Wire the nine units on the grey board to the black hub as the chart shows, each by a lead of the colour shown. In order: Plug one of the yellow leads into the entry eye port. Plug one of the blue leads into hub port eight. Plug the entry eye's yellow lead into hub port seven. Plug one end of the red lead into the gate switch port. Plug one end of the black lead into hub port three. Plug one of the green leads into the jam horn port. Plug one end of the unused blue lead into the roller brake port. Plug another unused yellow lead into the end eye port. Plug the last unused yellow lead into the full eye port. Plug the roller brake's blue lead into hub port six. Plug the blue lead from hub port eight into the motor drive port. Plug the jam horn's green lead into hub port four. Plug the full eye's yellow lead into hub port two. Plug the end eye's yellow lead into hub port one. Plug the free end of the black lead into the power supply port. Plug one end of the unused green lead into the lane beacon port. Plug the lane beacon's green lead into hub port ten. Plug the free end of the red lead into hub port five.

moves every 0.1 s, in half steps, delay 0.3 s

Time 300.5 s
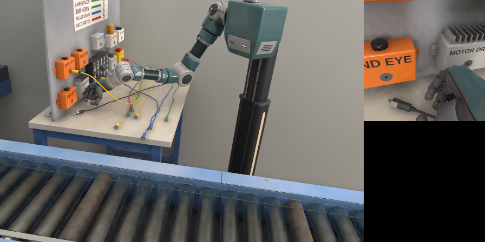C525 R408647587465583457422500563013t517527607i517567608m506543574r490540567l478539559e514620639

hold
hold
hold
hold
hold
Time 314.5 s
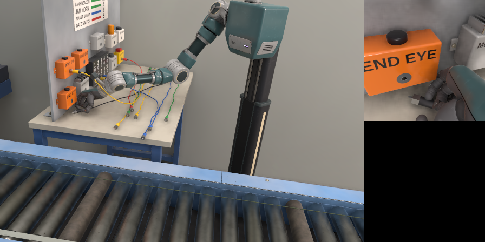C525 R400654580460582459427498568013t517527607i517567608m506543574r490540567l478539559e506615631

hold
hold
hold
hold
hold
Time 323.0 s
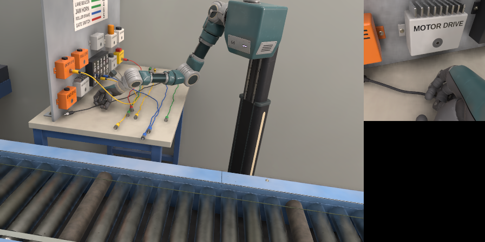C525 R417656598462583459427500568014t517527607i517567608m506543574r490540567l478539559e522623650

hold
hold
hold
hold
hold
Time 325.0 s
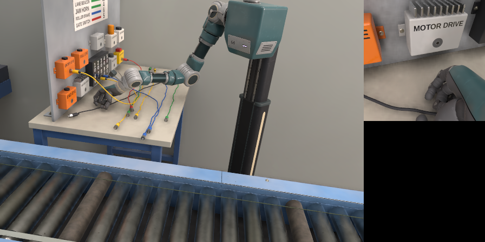C525 R417656598462583459427500568014t517527607i517567608m506543574r490540567l478539559e522623650

R502494501t499494500i499506500
hold
hold
R501504498t500498500
R501512498
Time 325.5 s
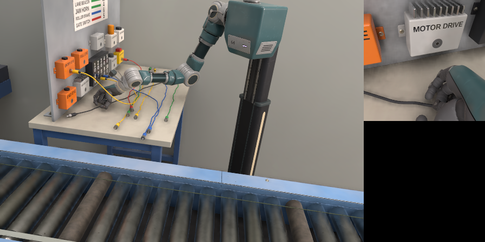C525 R417655598462583459427500568018t517524607i517571608m506543574r490540567l478539559e522623650

R503512500
R503508500
hold
R503504500l500500501
Rr500500499
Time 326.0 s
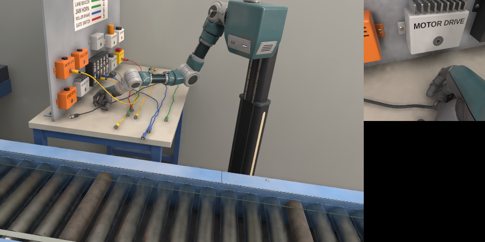C525 R417657598462583459427500568023t516521606i516573608m506543574r490540567l479539559e522624650

Rl500501501
hold
Rt501505500i501495500
R502502501t501510500i501490500
R500502500t501511500i502488500
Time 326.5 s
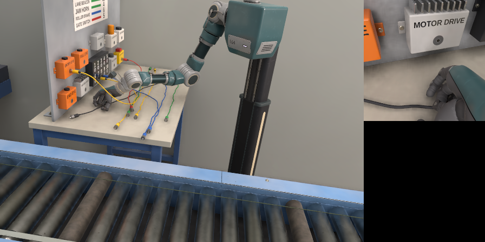C525 R417657598463583460427500568023t517521606i516573608m506543574r490540566l479539559e522623649

Rt500508500i501489500
Rt500505500i501495500
Rt500504500i500496500
Rt500501499i500498499
Rt501505496i502488494m500500498r500500499l500500499
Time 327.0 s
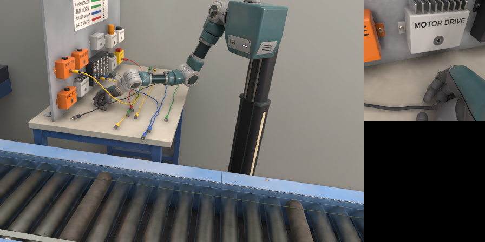C525 R416657598463584460427500568005t517532607i518560608m506543574r490540566l479539559e521623649

Rt500499500i500499500m500501500r500500501l500500501
Rt501504498i501496498m500500499r500500499l500499500
Rt500500502i499505503m500500501r500500501l500500501
hold
hold
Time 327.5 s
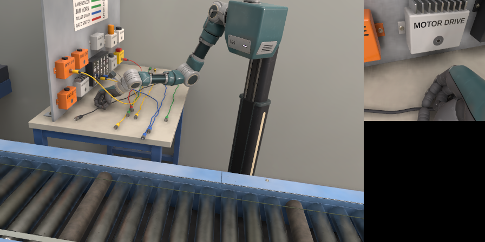C525 R416657598463584460427500568000t518536605i519553606m506544573r490540566l479539559e521623649

hold
Rt499502500i500498500
Rt499505500i500495500
hold
Rt500504500i501495499
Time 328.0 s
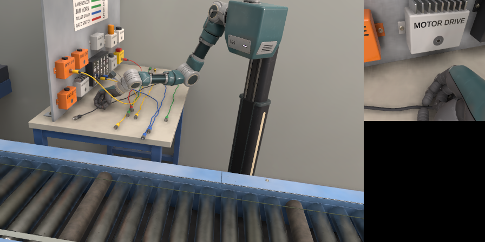C525 R416657598463584460427500568000t518537606i519557608m506544574r490540566l479539559e521623649

Rt500504500i501495499
Rt500504500i501494498
Rt501502498i501497498r500500499
Rt501505497i501494496m500500498r500500498l500501498
Rt501506496i501493495m500500497r500500497
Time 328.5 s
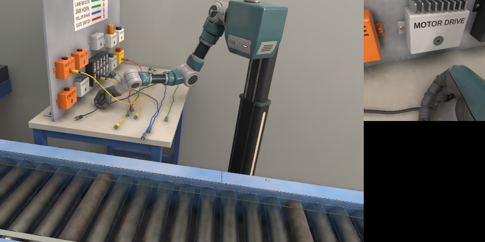C525 R416657598462584460427500568000t517541607i519553609m506543574r490540566l479539559e521623649

R503502500m500500497r500500497l501500497
Rm500500497r500500497l501500498
Rm500500497r500500497l500500498
Rm500500497r500500497l500500498
Rm500500497r500500497l500500498
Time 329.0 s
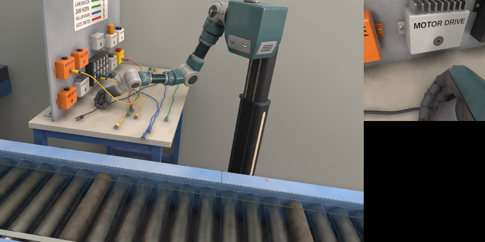C525 R416657598463583460427500568000t517541607i519553609m506544571r490540563l479539557e521623649

Rm500500497r500500497l500501498
Rm500500497l500501498
R503500500m500500497r500501498l500501498
R503494500r500501498l500501498
R504488501m500501498
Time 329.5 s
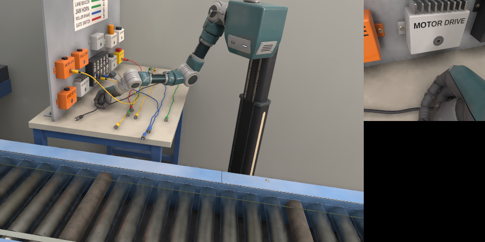C525 R416657598463583459426500568000t517541607i519553609m507544566r490540559l479540554e521623649

R507484510r500501499l500501499
R511486521m500501499
R516490535r499501499
R519492545r499501499e514498544
R524496554r499501499e520498553
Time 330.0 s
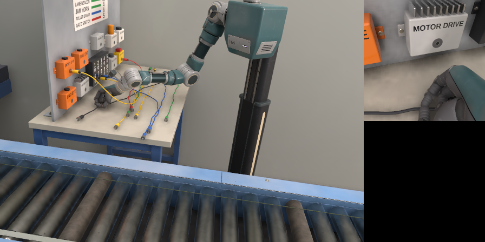C525 R417655599462583459427500568000t517541607i519553609m507545563r490541557l478542551e522624651

R527498561e526496555
R528500562r500501500e530496553
R527502561e530494553
R526508552e527494543
R519508545e523494535
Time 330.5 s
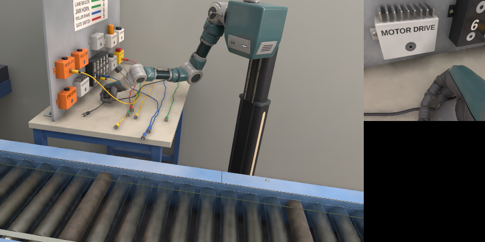C525 R422654612462583459427500568000t517541607i519553609m507545563r489542556l478542551e529623664

R514508528e516496522
R509508514e509496512
R506506505e504498505
Re499500502
hold
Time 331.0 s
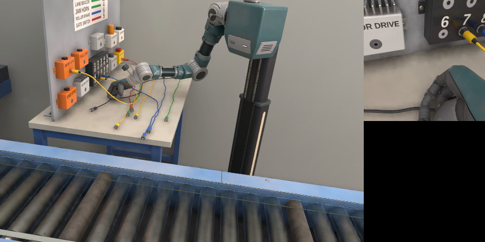C525 R427656624462583459426500568000t517541607i519553609m507545563r490543556l478542551e534622672

hold
hold
hold
hold
hold
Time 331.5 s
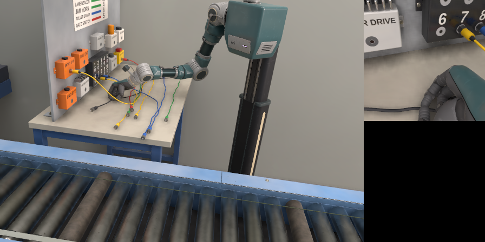C525 R427657624462583459427500568000t517541607i519553609m507545563r490543556l478542551e535622672

hold
hold
hold
hold
hold
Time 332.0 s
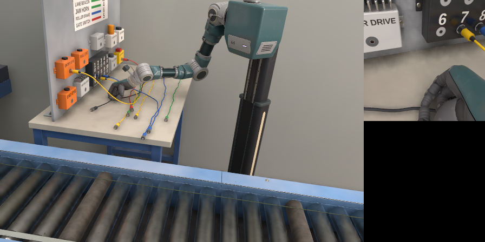C525 R427657624462583459427500568000t517541607i519553609m507545563r490543556l478542551e534622672

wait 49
Rt501503498i501497497m500500501r500500501l501499501
Rt500493499i499507498m500500502r500498504l500499501
Rt500484500i498517499m500497508r500497508l501497505
Rt500482500i498518500m500499508r500499505l501498506
Rr500500503
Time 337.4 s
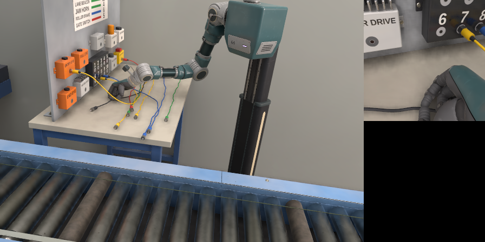C525 R427657624462583459427500568000t517540606i519554608m507545564r490542557l478541552e534622672

Rt499492500m500501505r500500502l500500503
Rt500497500r500499503
Rt500499500r500500502l500500502
Rt500501500r500500502
Rr500500501
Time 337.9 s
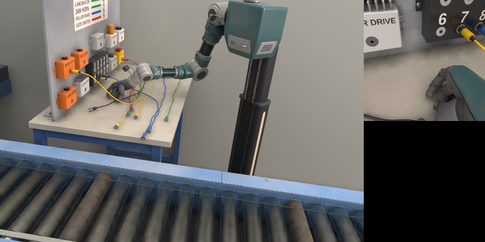C525 R427657624462583459426500568022t517521607i517572608m507544574r490540565l478539559e534622672

R503494500
R501486498
R495480486500498500500
R486480469500492500500
R474486442500484500500
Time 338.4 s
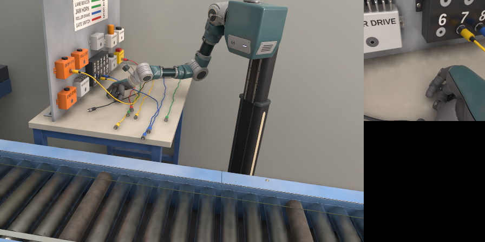C525 R427656624463583459426500568021t517522607i517572608m507544574r490540566l479539560e534622672

R462492418500476500500e442492471
R456496403500472500500e432488463
R452498401500472500500e431486455
R461502415500478500500e444488455
R474508435499484502500
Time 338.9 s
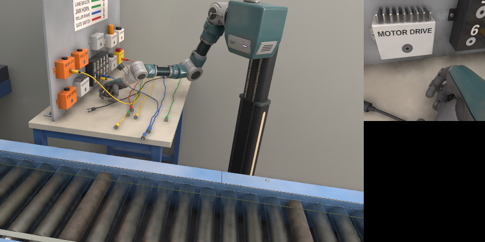C525 R419653608469583454417500556021t517522607i517572608m507544574r490540566l479539560e523621666

R488512460
R496516479
R499514494500500500500
R503512500
hold
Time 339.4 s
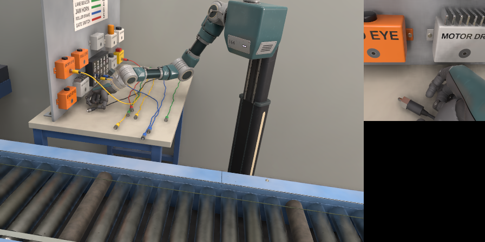C525 R412655593475583450411500545021t517522607i517572608m507544574r490540566l479539560e514619656

R503502500
hold
hold
R502488501t500501500i500499500
R500478500500502500500t500503499i500497499
R496478495500510500500t501511497i502489496m500500498r500500498l500500498
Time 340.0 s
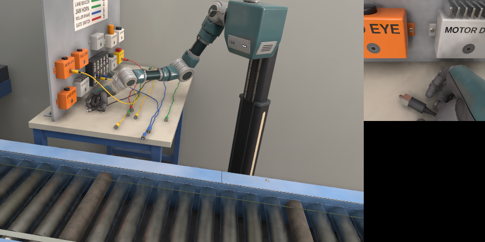C525 R412657593475583451411500545021t517522607i517572608m507544574r490540566l479539560e514619656

R495488486500518500500t502520493i504481491m500500497r500500497l501500497
R495500481500524500500t500501500i500499500m499500500r501500500l501500500
R496508482502522501500t499493503i498508504m500500502r500500502
R498514489502514501500m500500502r500500502l500500502
R501516498
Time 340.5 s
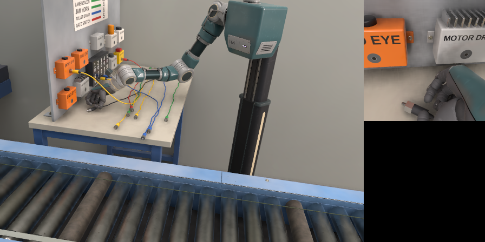C525 R411654591470583453416500555000t518536602i520557602m506544572r490540564l479539558e514620650

R502510501
Ri500501500
hold
hold
hold
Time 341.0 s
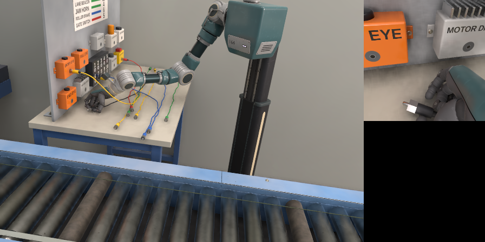C525 R410657590467583456420500560016t517525607i517569608m506544574r490540566l479539560e514621646

hold
R501488498t500502499i500498499
R498478496500502500500t501510497i501491497m500500498r500500498l500500498
R491480488t502518493i503484493m500500497r500500497l500500497
R489494482t503522490i504481490m500500497r500500497l501500497
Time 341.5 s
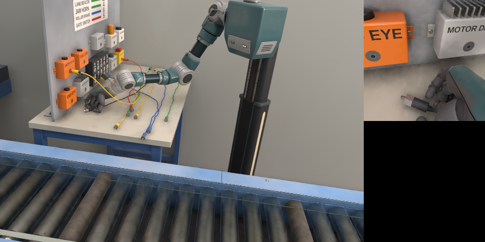C525 R410657589467583456420500560016t517525607i517569607m506544574r490540566l479539560e514621646

R491510486t500493502i499506503m500500502r500500502l500500502
R498518493m500500502r500500502l500500502
R503516500t499486505m500500502
Rt497489505m500500501r500500501l500500501
Rt497490505
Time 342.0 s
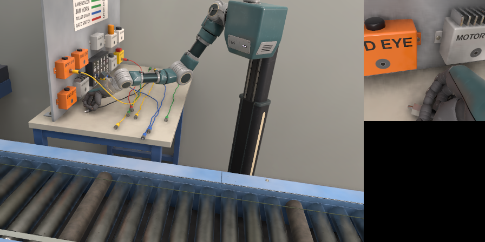C525 R407655587466583456420500560003t519535602i518562606m506543573r490540565l479539559e512619642

Rt496490505
Rt499499501
Rt500502500
Rt501504500
R503500500
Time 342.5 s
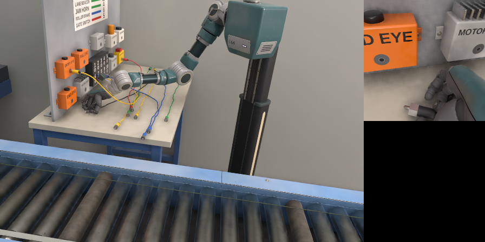C525 R407657587467584456420500560017t517524607i518566607m506543574r490540566l479539560e512620642

hold
hold
Rr499500500
Ri500499500
R501498498t500504499i500495500
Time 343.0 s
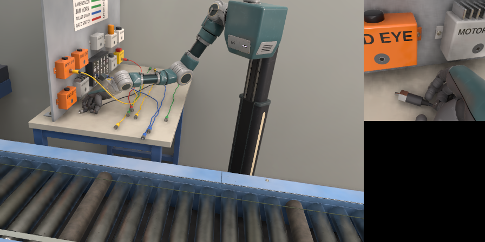C525 R408657587467584456420500560013t518527607i518567607m506543574r490540566l479539560e512620642

R500496500
R500496500t500504500i501495500r501500500
Ri501495500
Rt500502500i501495500
Rt500502500i500495500
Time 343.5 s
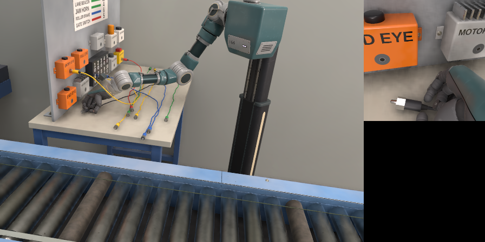C525 R407657587467584456420500560007t518531606i518562608m506543574r490540566l478539560e512620642

Rt500503500i500495500
Rt500503500i500495500
Rt500500499i500499499
Rt500505497i501495497m500500498r500500498l500500498
Rt500506496i501494496m500500497r500500497l501500497
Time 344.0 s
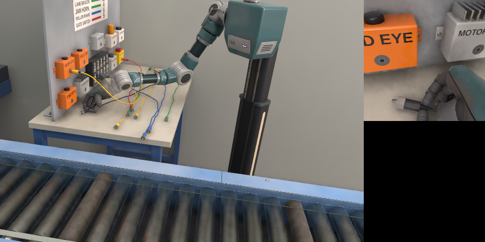C525 R407657587467583456420500560000t518534607i519555608m507543574r491540566l479539560e512620642

Rt501505498i501496498m500500497
Ri501496498m500500497r500500497l501501497
Rt501505498i501495498m500500497r500500497
Rm500500497l500500498
R503496500m500500497r500500497l500500498
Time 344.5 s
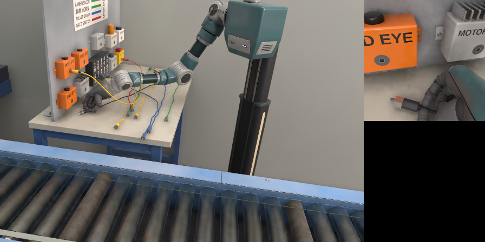C525 R407657587467583456420500560000t518536606i519553607m507544571r491540563l479539557e512620642

R506492499501498498500m500500497l500500498
R513492500505494496500m500500497r499500497l500501498
R523492500509488494500m500500497r499501498l500501498e495496519
R530496500513486493500e496496522
R532498501514486491500m500501498r500501499l500501498
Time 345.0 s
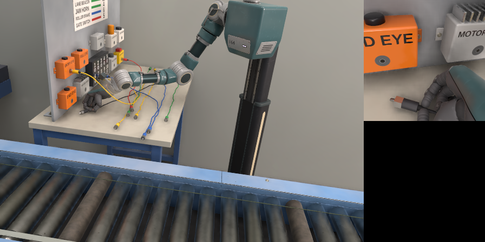C525 R408656587468584457419500559000t518536606i519553607m507544566r491540559l479540553e512620642

R527500501512488491500
R520502500509490494500r500501499
R513504500505494496500
Rt500506497i501495497r500501499
Rr500502499
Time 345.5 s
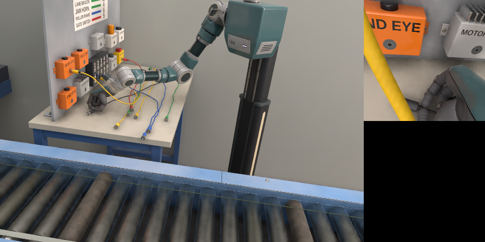C525 R415657587479590463413500550000t518536606i519552607m507545563r490541557l478541551e512619647

hold
Ri501494497
Ri501495497
Rt500499500i499502500m500500503r500499502l500499501
Rt500492502i498512502m500500506r500498506l501498505
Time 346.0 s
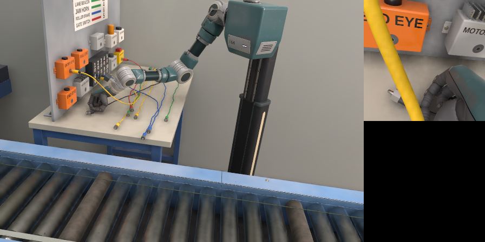C525 R415657587480591463413500549000t518539604i520550606m507545563r490543556l478542551e512619647

Rt499487503i497517502m500497509r500496507l501497506
Ri498516502m500500504r500498507l501499507
Rm500500502l500500504
Rt500498499i500503500m499501503r500501503l500500503
Rl500500501
